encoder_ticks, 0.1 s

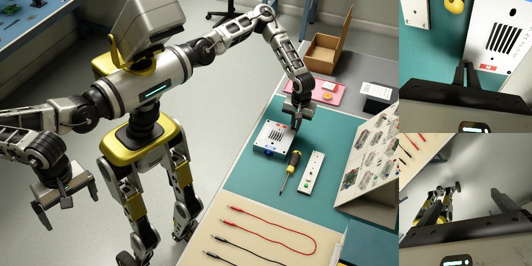R joints 10 111 13 112 119 -103 25, 310 -394 1199, 0 0 -100, 0 -100 0, 110. L joints 34 95 -59 108 86 -66 -53, 312 472 905, 0 0 -100, -93 -37 0, 8. Torso joints 468. Base. Camera 936 -515 2005, -54 45 -71, 65 76 -2
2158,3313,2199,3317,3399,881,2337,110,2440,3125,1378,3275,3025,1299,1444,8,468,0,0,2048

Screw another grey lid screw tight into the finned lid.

2158,3313,2199,3316,3398,881,2336,110,2432,3122,1388,3273,3026,1299,1104,0,468,0,0,2048
